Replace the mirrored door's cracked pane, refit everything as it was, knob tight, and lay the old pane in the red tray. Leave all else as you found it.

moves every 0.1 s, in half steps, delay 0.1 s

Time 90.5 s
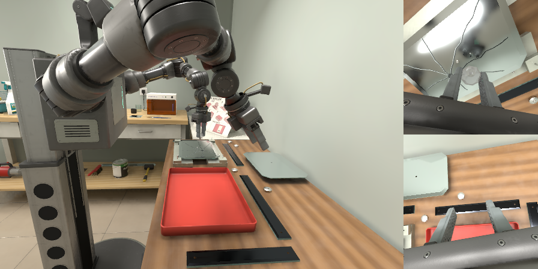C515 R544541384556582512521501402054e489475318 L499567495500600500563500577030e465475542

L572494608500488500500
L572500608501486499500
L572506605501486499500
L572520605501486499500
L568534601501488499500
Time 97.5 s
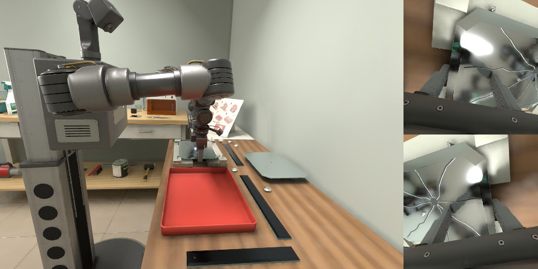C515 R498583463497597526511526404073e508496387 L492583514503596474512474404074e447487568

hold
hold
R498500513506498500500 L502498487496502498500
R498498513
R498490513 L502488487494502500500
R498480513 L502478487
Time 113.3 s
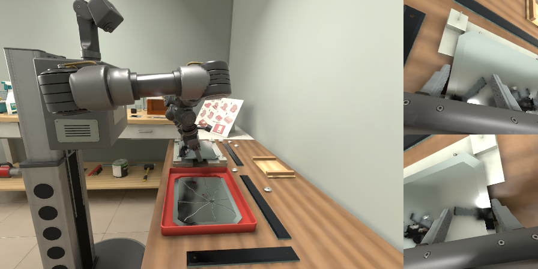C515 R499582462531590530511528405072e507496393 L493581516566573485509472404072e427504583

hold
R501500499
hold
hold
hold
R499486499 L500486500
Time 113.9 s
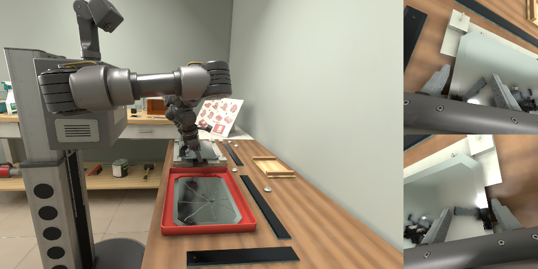C515 R499582461531590530511528405072e507496392 L493581517566573485509472404072e426504583

R499472499 L500472500
R500452500 L500452500
R503442494500496500500 L504442502500500503500
R522432461497484500500 L533436521505498514500e522412480
R545434421493468501500 L567442544509498530500
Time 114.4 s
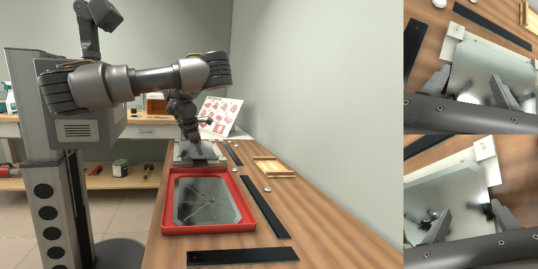C515 R499572460530590531513528405072e506490390 L494572517565574485509472404072e426498583

R566450388490452501500 L598462565513494547500
R574472373490442501500 L607482573514492557500
R569490380490440498500 L600500571512490557500
R561496395490442498500e480502372 L588508563508490553500
R555498403489442497500e478500401 L575516559506490546500
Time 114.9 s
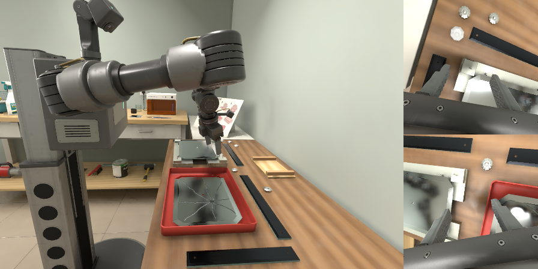C515 R514564433517593534551521417072e507487354 L517566533531595495523488403072e443480569

R554496405489444494500e477500418 L567524550504492537500
R553500403490444492500e476500430 L560532542504492531500e599524388
R559500395490438492500 L549538533504494526500e587540394
R568500381490430492500 L534540523503496519500e566550415
R574500370491428490500 L515536513e539548454
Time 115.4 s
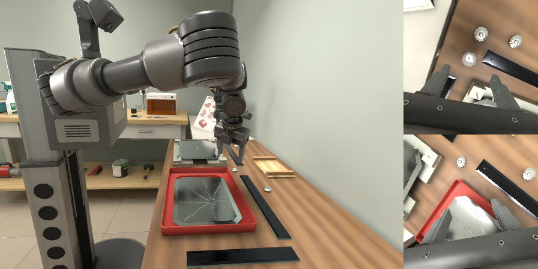C515 R528563409505595531586512451072e501486333 L532572543503600499531498405072e467483544

R575498369492430488500 L504522507501498504500e515528484
R574498373492438488500
R572498377495446488500
R561500395498458491500
R546500423497472494500
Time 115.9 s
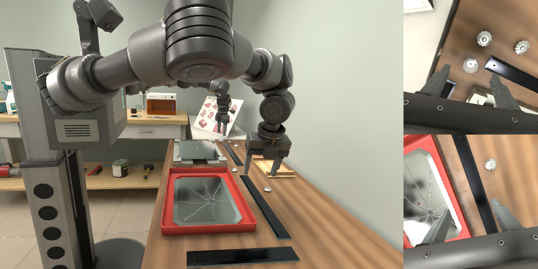C515 R544563380498596527600503497072e496483325 L533576544500600499533500405072e472490537

R527498456497486497500
R512498484
R503500497499498499500
R499500501
hold
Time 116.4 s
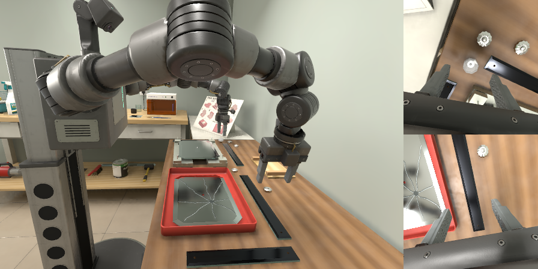C515 R551563369497597526599500510072e497483326 L533576544500600500533500405072e472490537

L500502500500500500482
L499516499
L497534500e503532506
L497542500
L499542501
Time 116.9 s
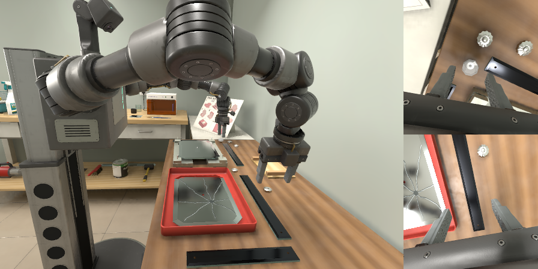C515 R551563369497597526599500510072e497483326 L533579544500600500533500405054e472492538

L500536500
L499530499
L499518499
R500500500
hold
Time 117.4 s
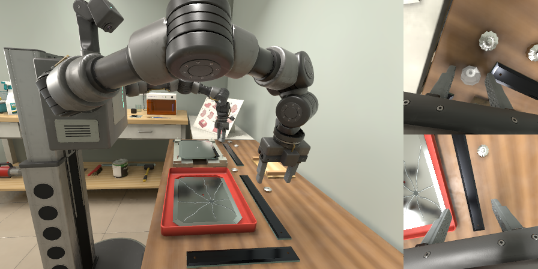C515 R551563369497597526599500510072e496483326 L532587544500600500533500405054e473498538

hold
L500498500500500500460
L500498500500500500460
L500500500500500500460
L500500500500500500460
L500500500500500500463
hold
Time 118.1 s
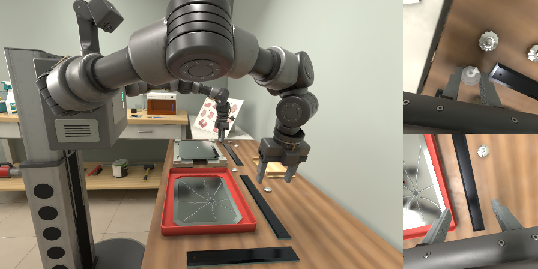C515 R551563369497597526599500510072e497483326 L532587544500600500533500405031e473498538

L500492500
L500480500
L500462500
L500446500
L488438484500482500500
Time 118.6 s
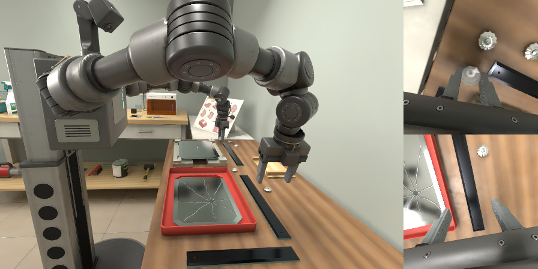C515 R551563369497597526599500510072e497483326 L533584544500600500533500405030e473496538

L472440455500450500500
L459452434500424500500e471458537
L455468427500412500500e475462529
L457484429499410501500e481474520
L459494432499410501500e488482511
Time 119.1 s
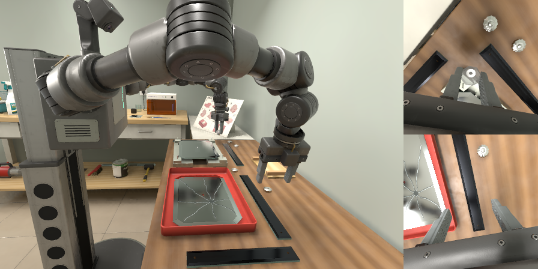C515 R551563369497597526599500510072e497483326 L526571534501600500569500428030e467486544

L462498435499408501500e493484504
L463498439499408501500e496482498
L463498439499408501500e499486496
L463500442500408500500e500488494
L463502442500410500500e503498494
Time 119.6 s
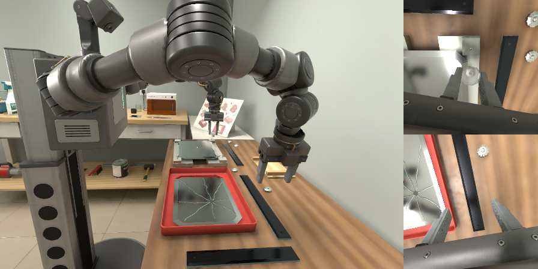C515 R551563369497597526599500510072e497483326 L517570518500600500600500496030e465481546

L463502439499410501500e503490489
L462502437499408501500e506494486
L461500433499408501500e509498483
L458500430499412501500e511494479
L457502429499416501500e514492471
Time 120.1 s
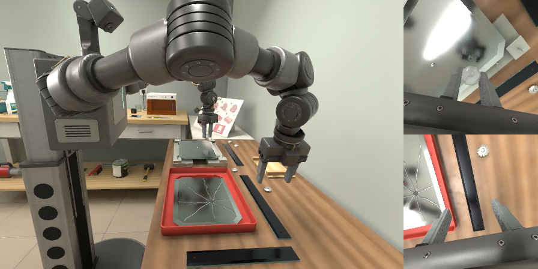C515 R551563369497597526599500510072e497483326 L508571504500600500579500561030e466480543

L461502433500430500500
L466500445500448500500
L478500464500468500500
L489500483
hold
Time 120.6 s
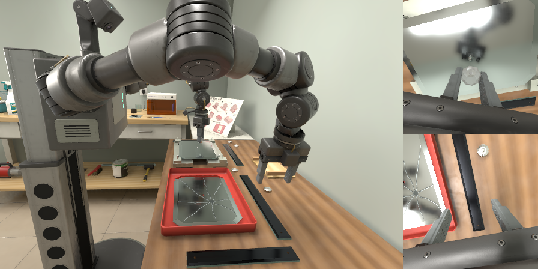C515 R551563369497597526599500510072e497483326 L498571488500600500531500595030e469480537

hold
hold
L490510504
L483522505
L483526508
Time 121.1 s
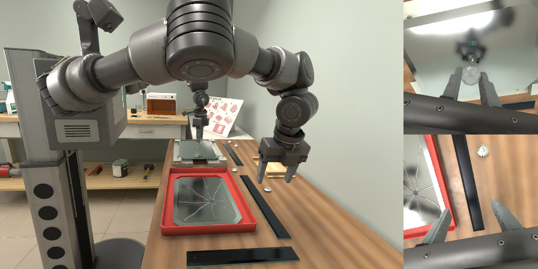C515 R551563369497597526599500510072e497483326 L497572488500600500529500596030e470480537

L490520504
L497514503
L497514500
L500514500
L500512500
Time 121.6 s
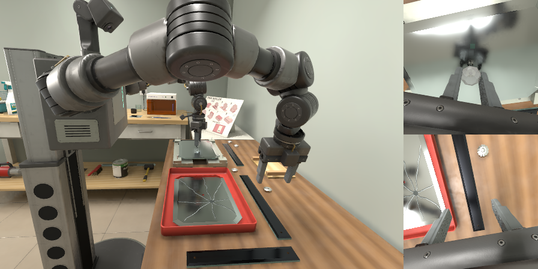C515 R551563369497597526599500510072e497483326 L495577489500600500529500596030e470484539

L500506500
hold
hold
L500502500500546500500
L500502500500592500500e499486496
L500502500500622500500
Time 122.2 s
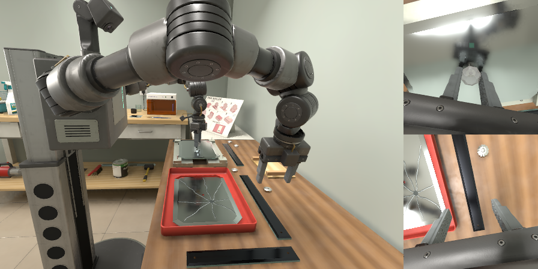C515 R551563369497597526599500510072e497483326 L495578489500600500537500593030e470485539

L500502500500626500500
L501502501500624500500e499482490
L501502501500624500500
L501502501500626500500
L501502501500624500500e499482490
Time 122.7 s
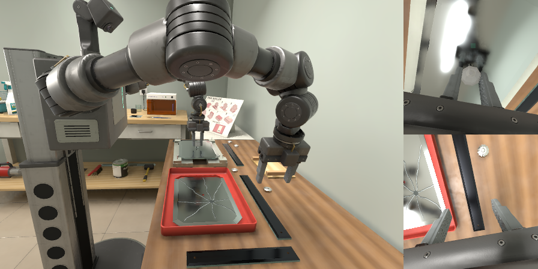C515 R551563369497597526599500510072e497483326 L495578488500600500599500515030e470480537

L501502501500624500500
L501502501500624500500
L503502500500624500500e499482490
L503502500500624500500
L503502500500624500500
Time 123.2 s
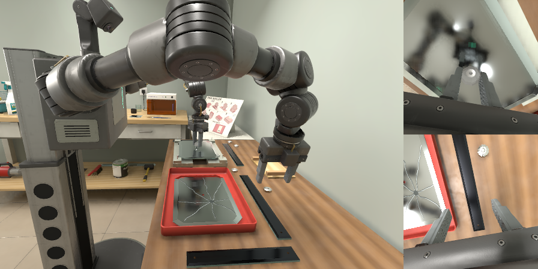C515 R551563369497597526599500510072e497483326 L495578489500600500562500421030e470476534

L503502500500624500500e499482487
L503502500499624499500
L503502500499624499500e499498501
L503502500500624500500
L503502500500624500500
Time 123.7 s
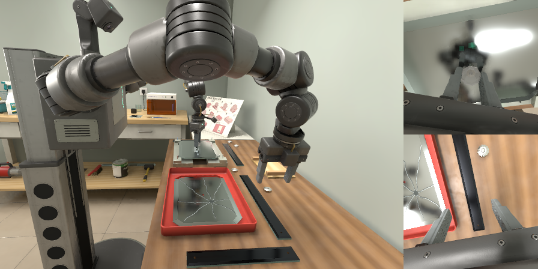C515 R551563369497597526599500510072e497483326 L495578489500600500462500407030e469473532

L503502500499624499500e501506501
L501502499500624500500
L501502499500626500500
L501502499499626499500e500506503
L501502499500624500500
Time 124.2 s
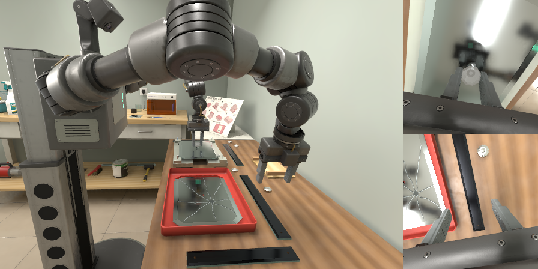C515 R551563369497597526599500510072e497483326 L495578489500600500401500486030e469472532

L501502499500624500500
L501502499500624500500
L501502499500616500500
L501502499500578500500
hold
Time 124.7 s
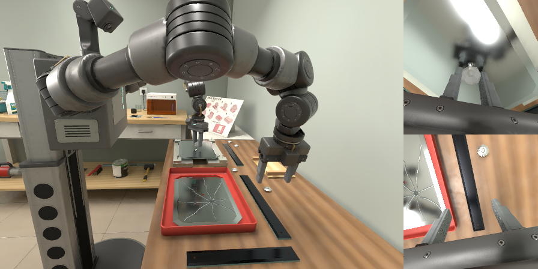C515 R551563369497597526599500510072e497483326 L495578489500600500431500572030e469471531

hold
hold
L500500500500500500500
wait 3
L500500500500500500516
hold
hold
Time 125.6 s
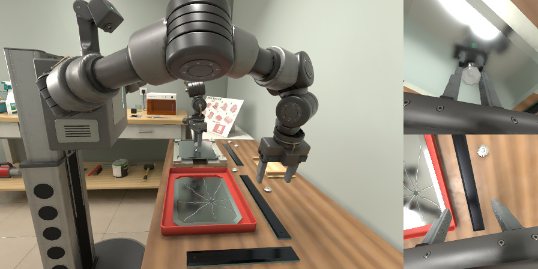C515 R551563369497597526599500510072e497483326 L495578489500600500451500587030e469471530

hold
L500500500500496500500
L500500500500462500500
L500502500500416500500
L500502500500384500500
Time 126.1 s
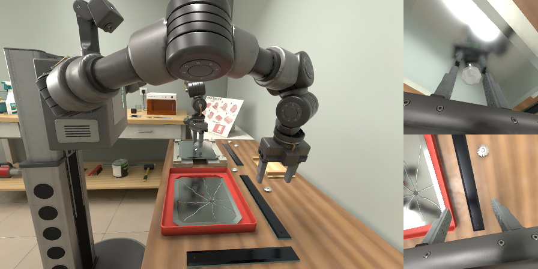C515 R551563369497597526599500510072e497483326 L495578489500600500444500583046e469471531

L500502500500376500500
L500500500500376500500e501516513
L500500500500376500500
L500498500500374500500
L499500499500374500500e501516510
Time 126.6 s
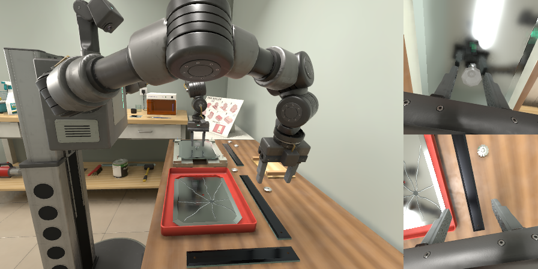C515 R551563369497597526599500510072e497483326 L495579489500600500401500486046e470476534

L500500500500374500500
L499500501500376500500
L500500500500376500500
L499500501500376500500e501512507
L500500500500376500500
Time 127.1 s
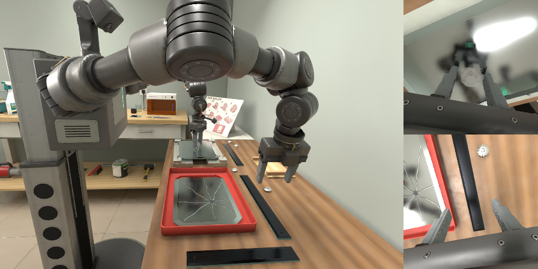C515 R551563369497597526599500510072e496483326 L495579489500600500464500407046e470481537

L499500499500374500500
L499500499500376500500
L500498500500376500500
L500500500500374500500e500510506
L500500500500374500500
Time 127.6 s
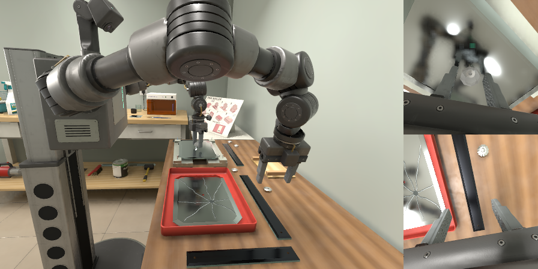C515 R551563369497597526599500510072e497483326 L495578488500600499564499423046e470485539

L499500501501376501500e500496497
L500498500501376501500e500492497
L500498500500376500500
L500500500500376500500e501508501
L499500501500374500500e499494501
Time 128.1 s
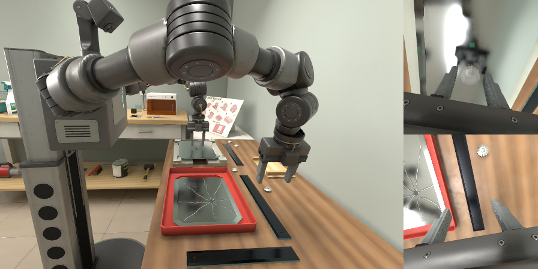C515 R551563369497597526599500510072e496483326 L495578488500600500600500507046e470485539

L500500500500376500500e500492497
L500498500500376500500
L500500500499378501500
L500500500499412501500e500510506
L500500500500458500500
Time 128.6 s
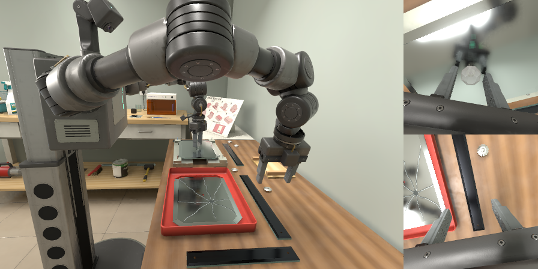C515 R551563369497597526599500510072e497483326 L495578489500600500535500593046e470486539

hold
hold
L500500500500500500500
hold
L499500501500500500460
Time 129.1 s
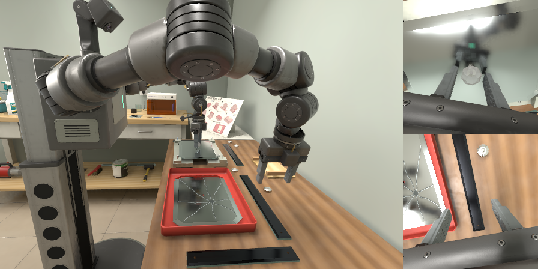C515 R551563369497597526599500510072e497483326 L495578488500600500526500597046e471486539

L499500501500500500460
L500500500500500500460
hold
L500500500500500500468
hold
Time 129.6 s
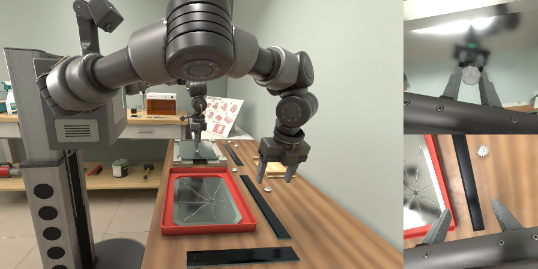C515 R551563369497597526599500510072e497483326 L495578489500600500526500597030e471486539

L500500500500518500500
L500500500500562500500
L500500500500602500500
L500500500500620500500e497482497
L500500500500624500500
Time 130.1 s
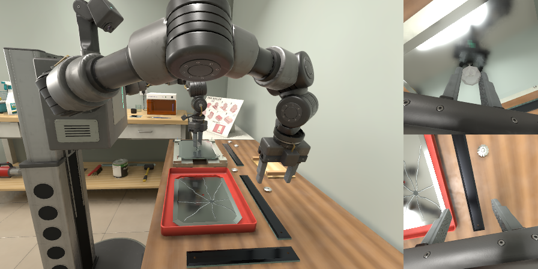C515 R551563369497597526599500510072e497483326 L495578488500600500566500575030e470486539

L501500501500626500500
L501500501500626500500e499480490
L501500501500626500500
L501500501500626500500
L501500501500624500500e499482490
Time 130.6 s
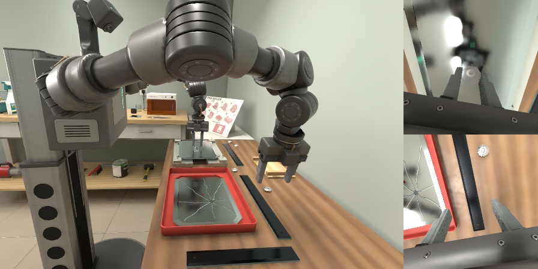C515 R551563369497597526599500510072e497483326 L495578488500600500598500479030e470481537

L501500501500624500500
L501500501500624500500
L503500500500624500500e498482491
L503500500500626500500
L503500500500626500500e498478489
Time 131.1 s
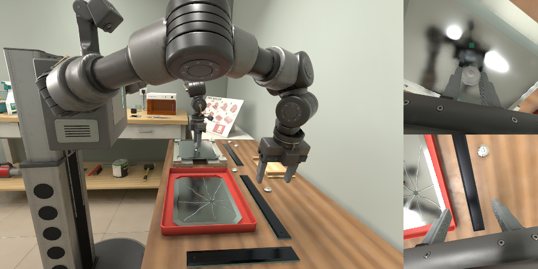C515 R551563369497597526599500510072e497483326 L495578489500600500531500405030e470477535

L503500500500626500500
L503500500500624500500
L503500500500624500500
L503500500500624500500e500498500
L504500499500624500500
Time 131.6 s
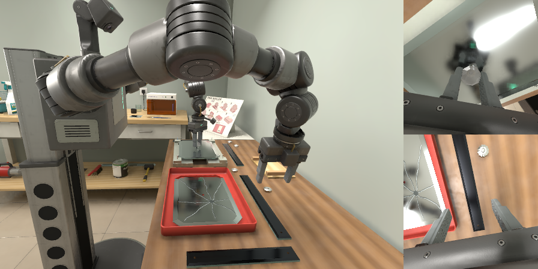C515 R551563369497597526599500510072e497483326 L495578489500600500432500427030e469473532

L503500497500626500500
L503500497500626500500e501504501
L501500499500626500500
L501500499500624500500
L501502499500626500500
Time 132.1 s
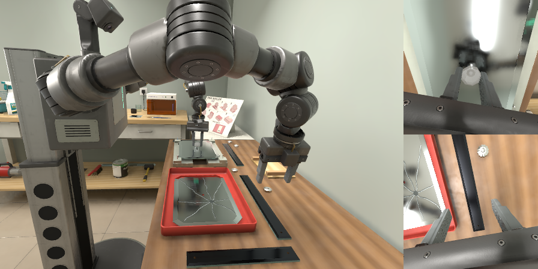C515 R551563369497597526599500510072e497483326 L495578489500600500401500512030e469473533

L501502499500626500500e499482484
L501502499500608500500
L501500499500564500500
hold
hold
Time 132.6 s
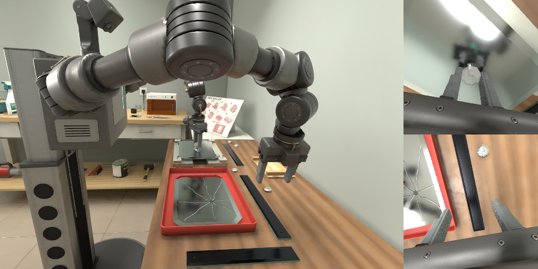C515 R551563369497597526599500510072e497483326 L495578489500600500449500586030e469470530

L500500500500500500500
hold
L500500500500500500516
hold
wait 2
L499500499500496500500
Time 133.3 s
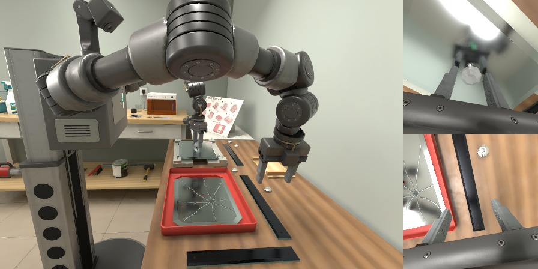C515 R551563369497597526599500510072e497483326 L495579489500600500450500587046e469470530

L499500499500462500500
L500500500500418500500
L501500501500386500500
L501500501500376500500e501516513
L500500500500376500500
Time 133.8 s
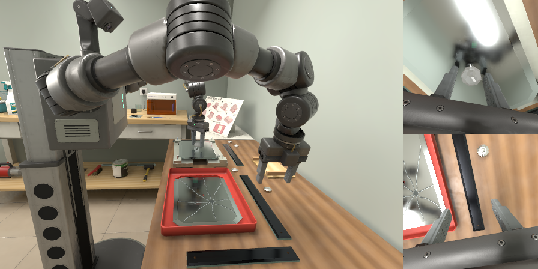C515 R551563369497597526599500510072e497483326 L495579489500600500417500556046e469472532

L499500499500374500500
L499500499500376500500e501516513
L499500501500376500500
L499500501500374500500
L499500501500374500500
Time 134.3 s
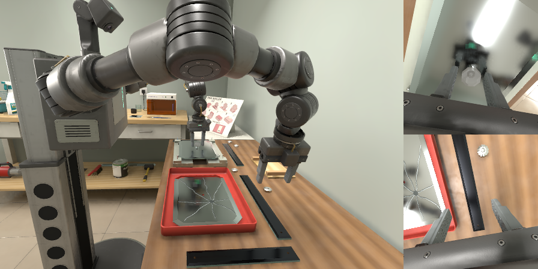C515 R551563369497597526599500510072e497483326 L495578488500600500411500455046e470476534

L500500500500374500500e501514507
L500500500500376500500
L500500500500376500500
L500500500500376500500
L500502500500374500500e503516506
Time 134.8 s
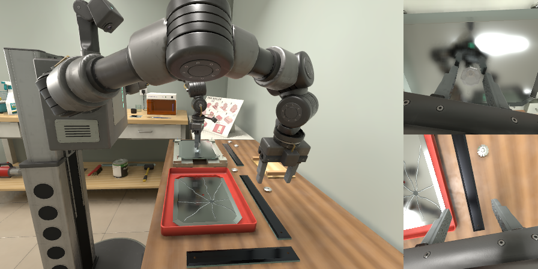C515 R551563369497597526599500510072e497483326 L495578489500600500495500400046e470481537

L500500500500374500500
L500500500500376500500
L500500500500376500500
L500500500500376500500e500510506
L500500500499376501500e499494499
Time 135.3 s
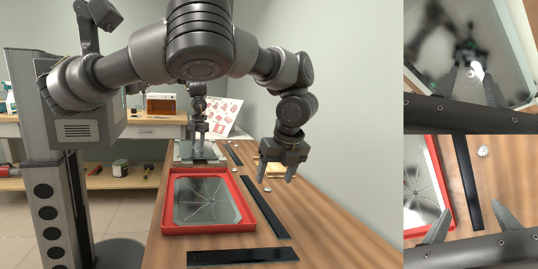C515 R551563369497597526599500510072e497483326 L495579489500600500585500447046e470485539

L499500499499376501500e499490496
L499498501501376501500
L500498500501374501500
L500500500500376500500e500500500
L500502500500374500500e499488499
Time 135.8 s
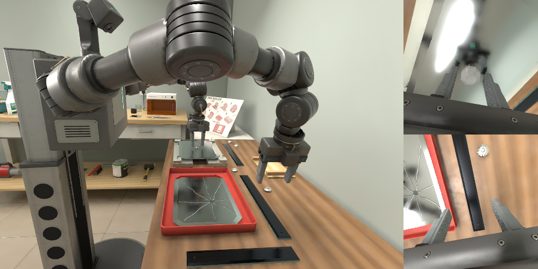C515 R551563369497597526599500510072e496483326 L495578489500600500588500548046e470486539

L500500500500380500500
L500498500500414500500
L500500500500458500500
hold
hold
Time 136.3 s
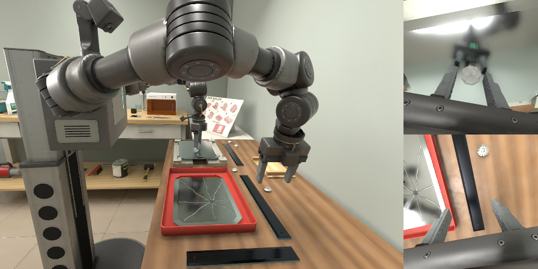C515 R551563369497597526599500510072e497483326 L495579489500600500526500597046e470486539

hold
L500498500500502500460
L499500501500500500460
L499500501500500500460
L499500501500500500460
L500500500500500500490
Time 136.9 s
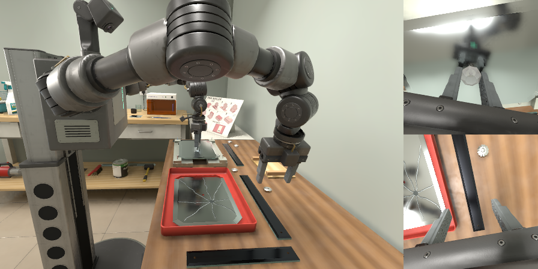C515 R551563369497597526599500510072e497483326 L495579489500600500526500597030e470486539

L500500500500500500490
L500500500500518500490
L500500500500562500500
L500500500500602500500e499484496
L500500500500620500500
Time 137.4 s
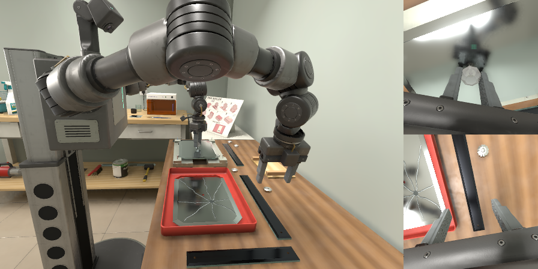C515 R551563369497597526599500510072e497483326 L495579489500600500549500587030e470486539

L500500500500624500500e499478490
L501500501500624500500
L501500501499626499500
L501500501499626499500e497482494
L501500501500626500500
